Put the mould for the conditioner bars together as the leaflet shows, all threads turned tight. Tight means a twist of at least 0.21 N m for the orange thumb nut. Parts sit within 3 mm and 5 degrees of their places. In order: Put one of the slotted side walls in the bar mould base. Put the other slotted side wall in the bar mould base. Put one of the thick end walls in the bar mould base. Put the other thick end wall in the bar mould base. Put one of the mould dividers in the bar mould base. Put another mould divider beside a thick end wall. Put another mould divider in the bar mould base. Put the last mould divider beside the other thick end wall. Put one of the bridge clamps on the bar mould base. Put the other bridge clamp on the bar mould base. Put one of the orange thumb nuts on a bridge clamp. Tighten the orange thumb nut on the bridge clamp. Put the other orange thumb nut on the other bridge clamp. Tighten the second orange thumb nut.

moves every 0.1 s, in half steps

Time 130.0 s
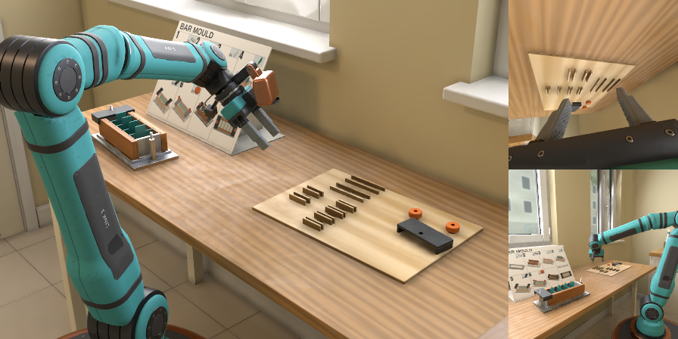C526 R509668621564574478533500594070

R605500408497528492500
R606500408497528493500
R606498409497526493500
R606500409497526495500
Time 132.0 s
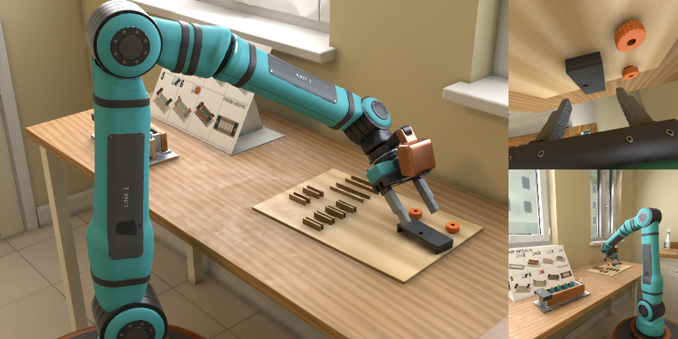C526 R581685559542566438583500556070

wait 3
R499500502
R498500503
hold
hold
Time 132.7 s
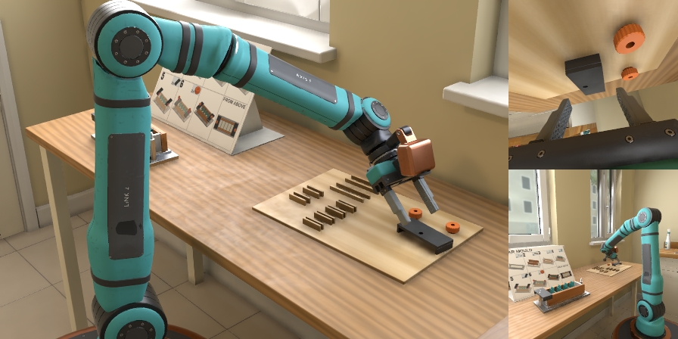C526 R581685559542566438583500556070

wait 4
R504514491
R510530482
R514544476
R513542477
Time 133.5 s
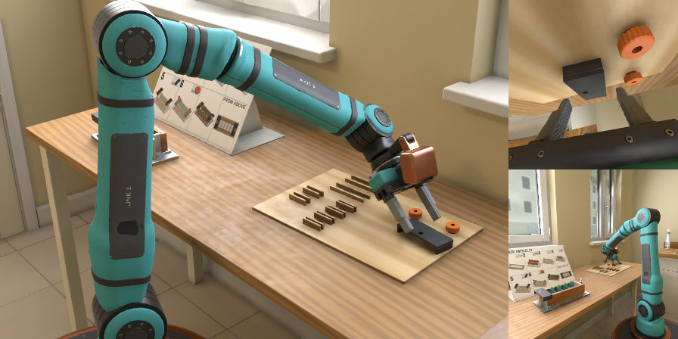C526 R582690557542566438583500556070

R506526484
hold
R498500499
R498498499500500500460
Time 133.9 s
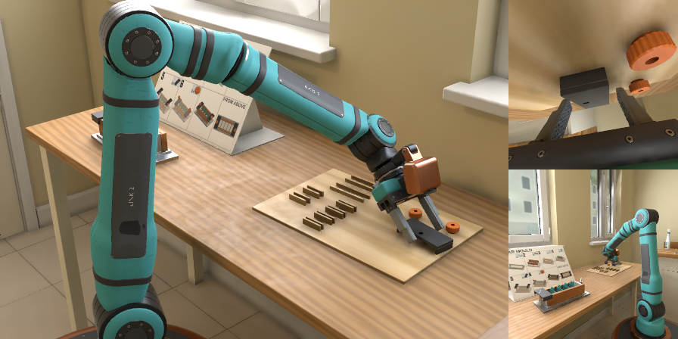C526 R583693555542566438583500556070

R500498500500500500460
R500498500500500500460
R497498501501500498460
R497498501501500498490
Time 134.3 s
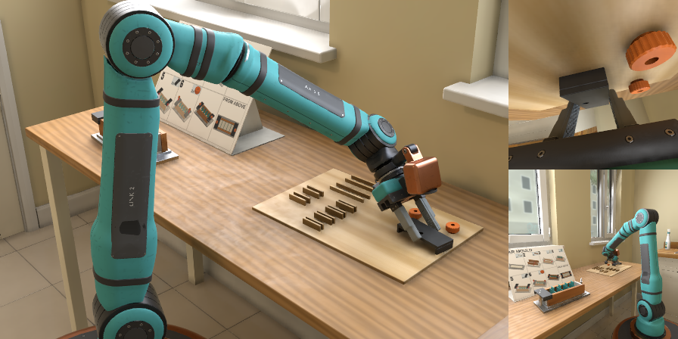C526 R583693555542566438583500556045

R497498501500500500490
R498498499500500500490
hold
hold
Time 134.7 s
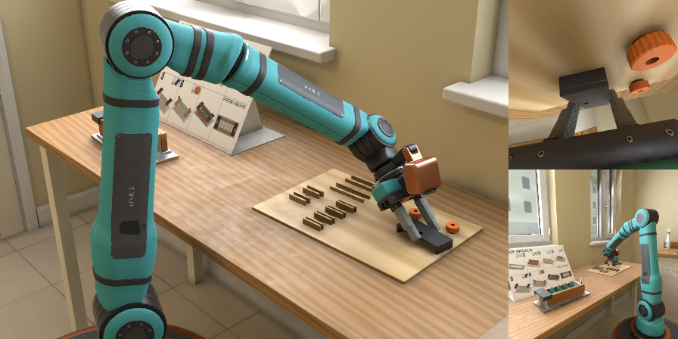C526 R583693555542566438583500556045

hold
hold
R499468502
R496438502
R486408510500496500500
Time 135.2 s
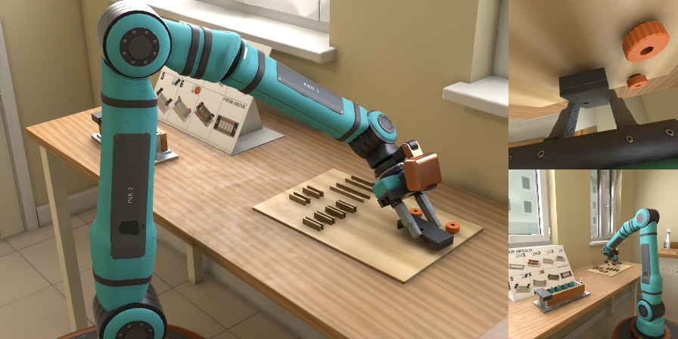C526 R583689555542566438583500556045

R471400519500490500500
R445408538500484500500
R422424555500476500500
R404450568500472500500
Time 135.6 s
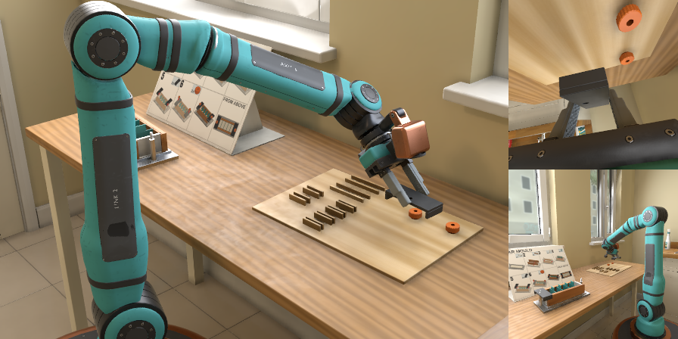C526 R576674561547566442578500563045

R396468575500468500500
R392486578502468501500
R391492578501468501500
R391496580501468501500
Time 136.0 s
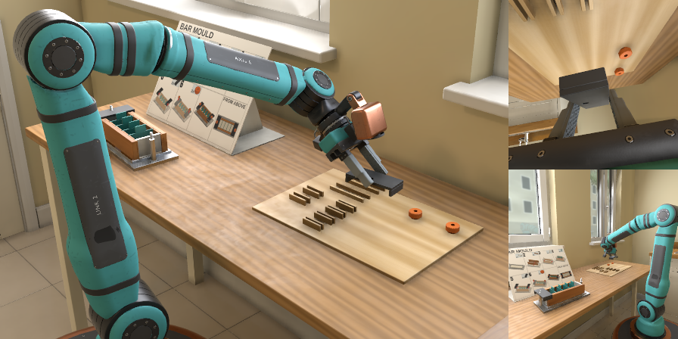C526 R557670574557566451565500576045

R391498579501466502500
R390500580501466502500
R389500579503466501500
R390498580503466501500
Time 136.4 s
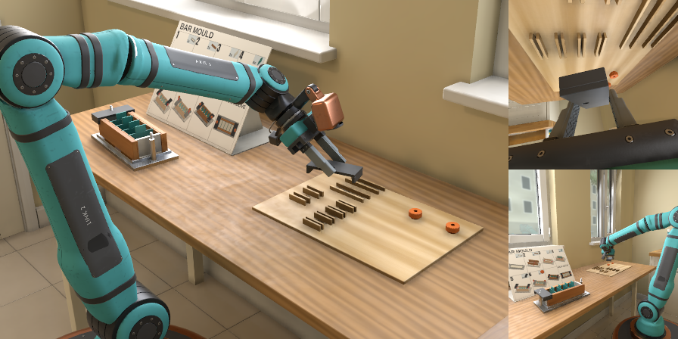C526 R538670588566566464548500588045

R390498581502466504500
R390498580502466504500
R389498582502468504500
R389498579501466502500
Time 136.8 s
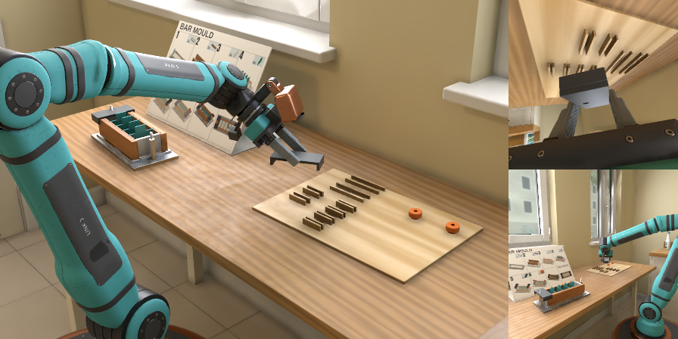C526 R519669602571567478530500595045

R387498581501466502500
R389498581501466502500
R388498582503468504500
R387498582503466504500
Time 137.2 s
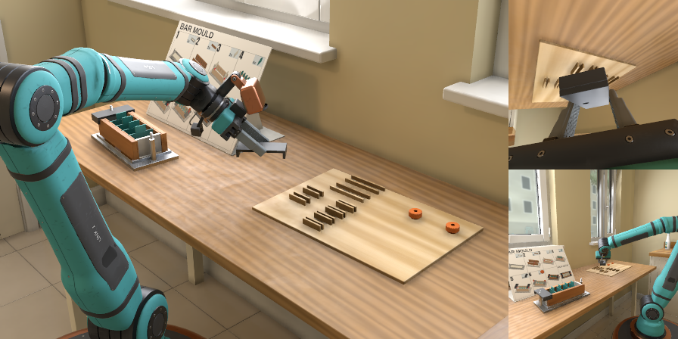C526 R500669616574567492510500599045

R386498582500466504500
R386498582500466502500
R386500582500466502500
R386500583500466502500
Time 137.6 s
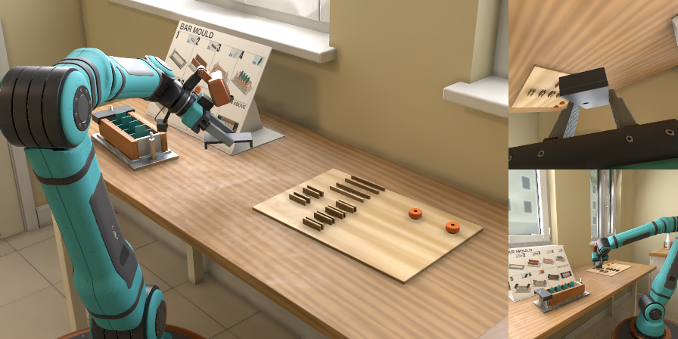C526 R480668630574567507490500600045

R386498581500466502500
R385498582500468502500
R383498583502468502500
R384500584500466502500
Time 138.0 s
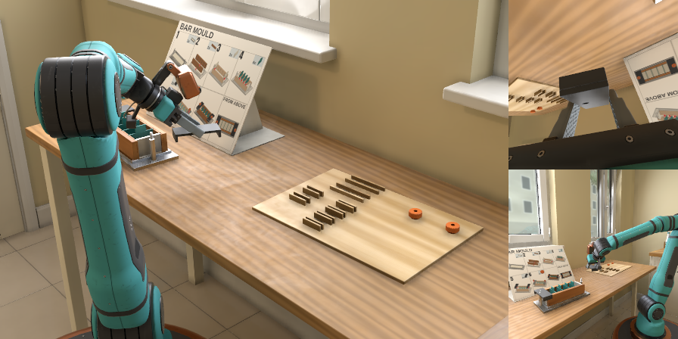C526 R461668644571568521471501596045

R383500582499466502500
R384504582499466502500
R387510579501468503500
R400520570501472503500
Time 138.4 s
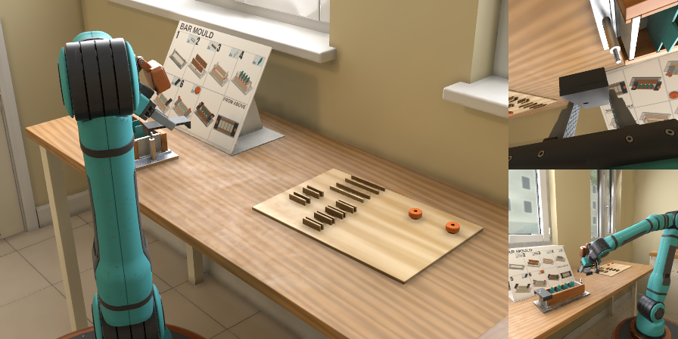C526 R441669658565568534453501588045

R421528555501476503500
R451534532
R477530514
R493520503
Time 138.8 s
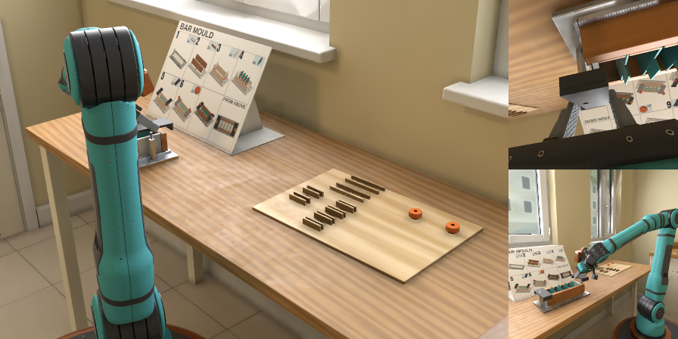C526 R431674666560569541444500583045

hold
hold
hold
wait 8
R498500499
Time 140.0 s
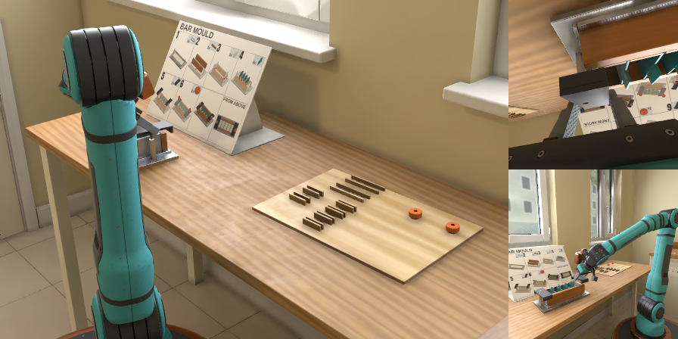C526 R431676666560569541444500583045

R498504499
R498506499
R498506499
R498506499
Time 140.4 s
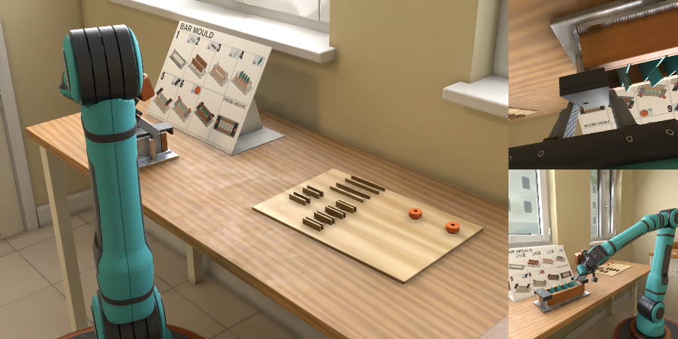C526 R430677666560569541444500583045

hold
R498506499
R499506497501500498500
R499510497502500497500
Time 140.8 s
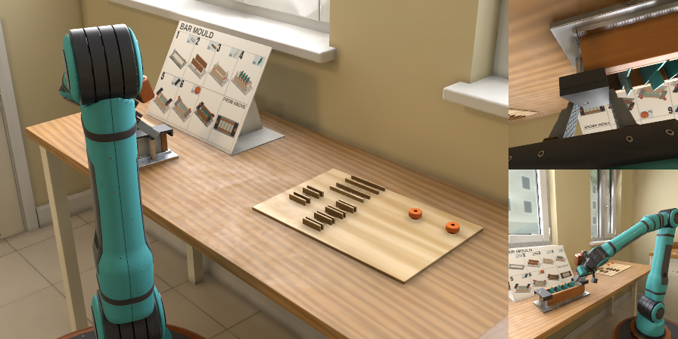C526 R430678666560569541444500583045

R499512497504498493500
R498514499
R498512499503500495500
R498506499
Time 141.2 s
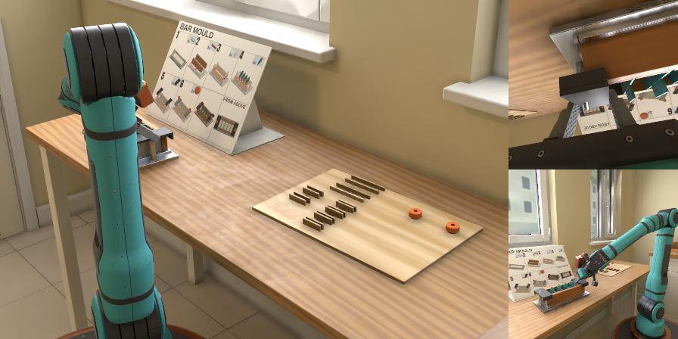C526 R430681666562566542443500582045

hold
hold
hold
R499498497500500500513
hold
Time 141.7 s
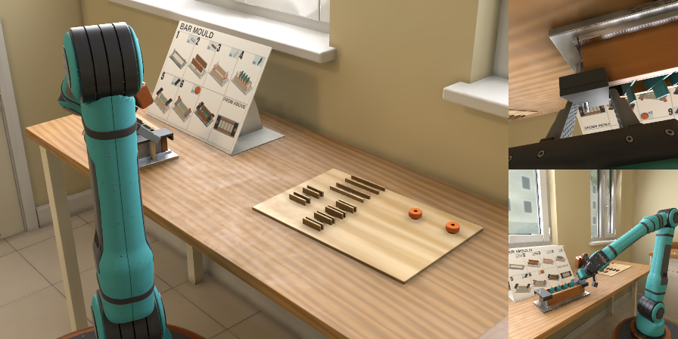C526 R430681666562566542444500583058

hold
hold
R498490499
R498478499
R498460499
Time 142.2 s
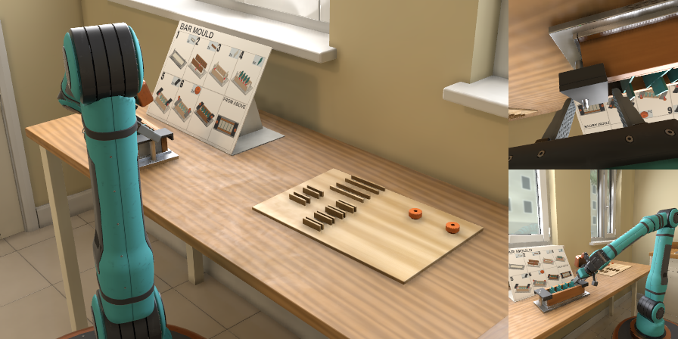C526 R430679666562566542444500583058

R499442497
R515434488498494503488
R545434470493484510500
R570448456490474515500
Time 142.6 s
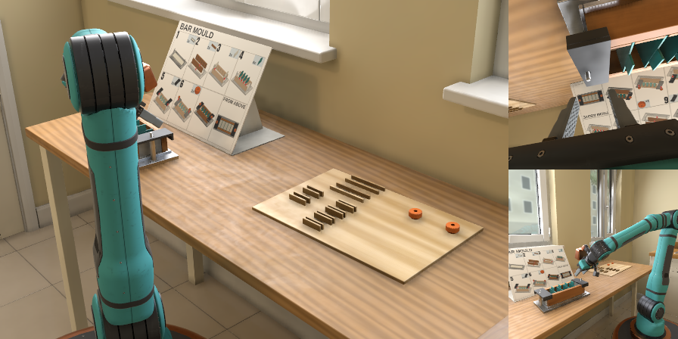C526 R435669664558569544439500579046

R581468447488470516500
R581486447486470514500
R578494448485472514500
R574498452486472512500
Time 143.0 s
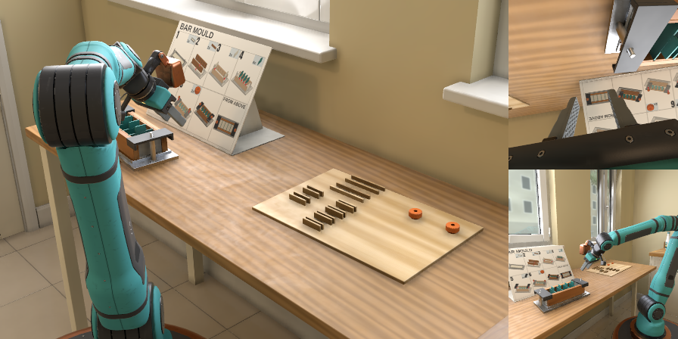C526 R449666655542578546426500567046

R572500454488474511500
R571502454487474509500
R572502453486474508500
R573502454486474508500
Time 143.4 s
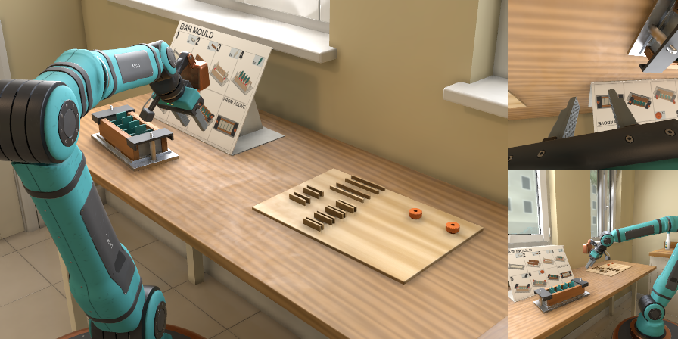C526 R462667647529584546416500554046

R574502452486474507500
R574502452485472507500
R575502450485472506500
R581504447485472506500
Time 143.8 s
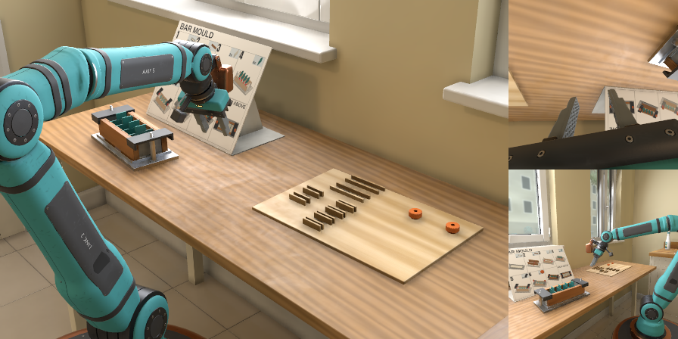C526 R475668638518589543408499540046

R585502446482470504500
R593504443482468503500
R599504437480466503500
R605504433480464504500
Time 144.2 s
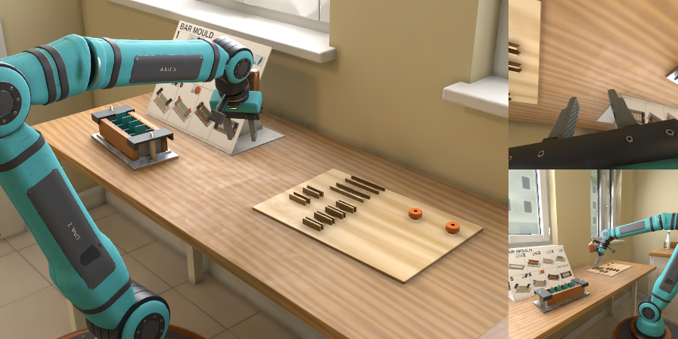C526 R492668628508593536402500521046

R611504430480462503500
R615504428480460500500
R616504425480460499500
R617504426480460497500
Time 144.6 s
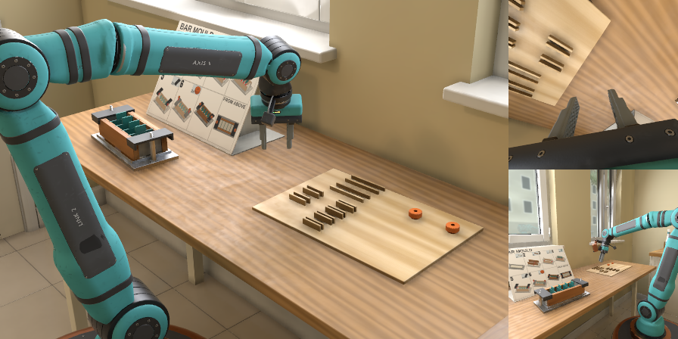C526 R511669616499596527400500497046

R618504426480460498500
R616504427480460497500
R616502425482460496500
R617502426483460495500
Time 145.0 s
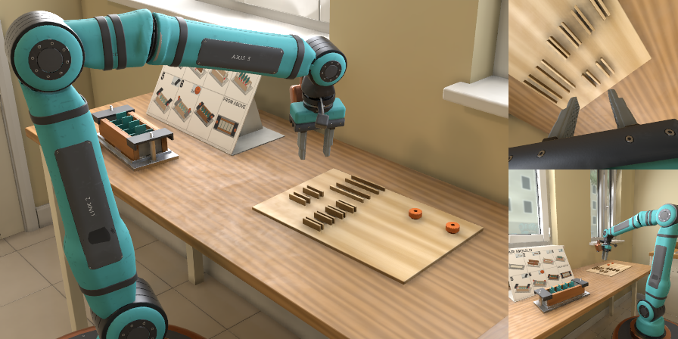C526 R532670603496598517404500473046

R619502426485460494500
R619504428485460493500
R619502428487460495500
R620502429487460494500
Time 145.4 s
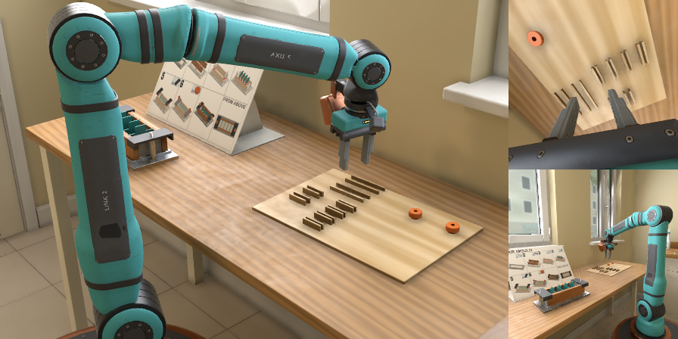C526 R553670590495599509413500451046

R621502428488460494500
R620502430490460494500
R619502429490460493500
R618506430492460494500
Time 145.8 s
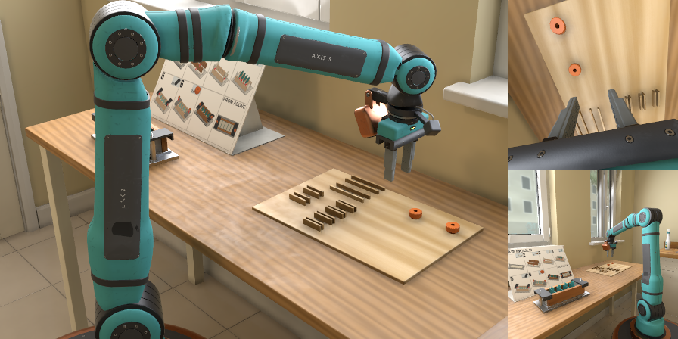C526 R574671578497600504427500431046

R619514432493460493500
R613526435494462494500
R603546444496466496500
R581560454496472495500
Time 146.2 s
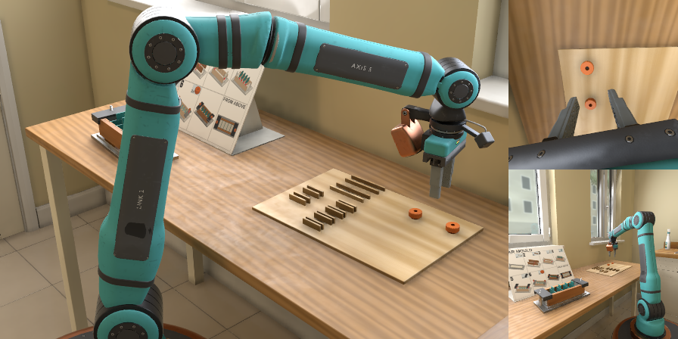C526 R593676567499600502444501417046

R554564472
R526550488496490498500
R508528498
hold
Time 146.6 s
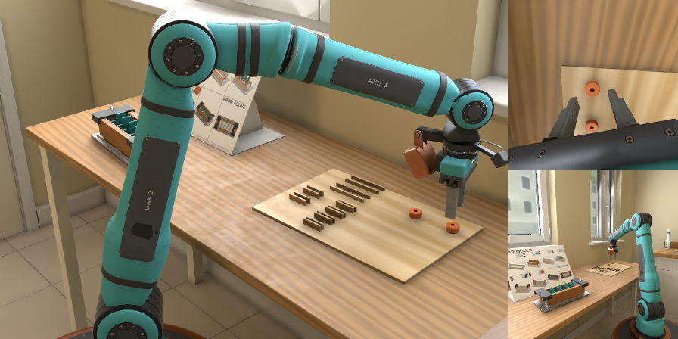C526 R599685564500600500449500414046

hold
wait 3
R498498504
R496498505
hold
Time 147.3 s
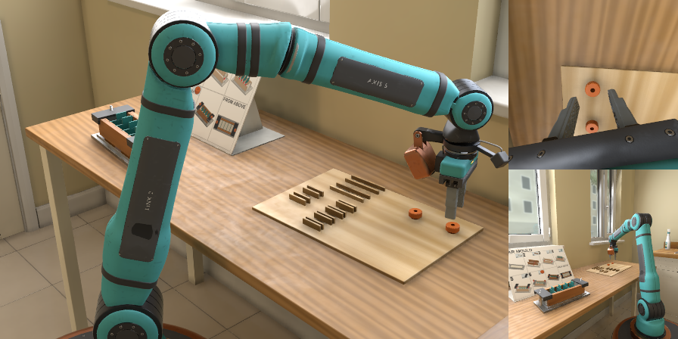C526 R599685564500600500449500414046

hold
hold
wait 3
R498518501
R500540500
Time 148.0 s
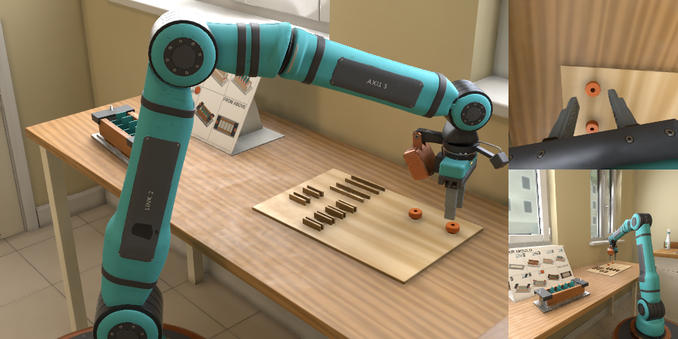C526 R598687564500600500449500414046

R500556500
R500554500
R498536501
hold
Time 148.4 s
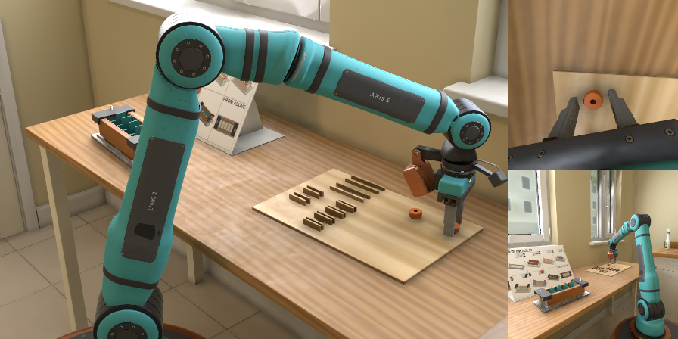C526 R599696564500600500449500414046

hold
R498496501500500500460
R498496501500500500460
R498496501500500500464
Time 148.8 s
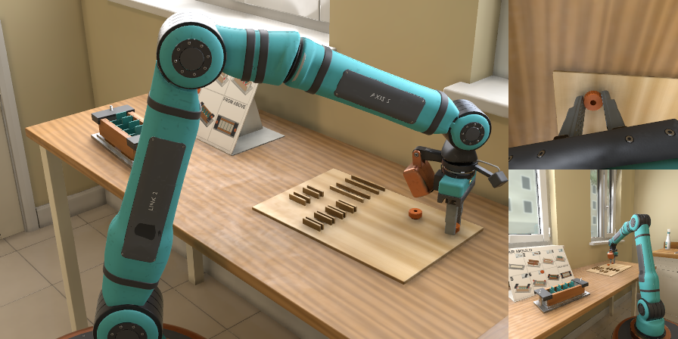C526 R599696564500600500449500414027

hold
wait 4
R497468499
R496438500
R483408507499496498500
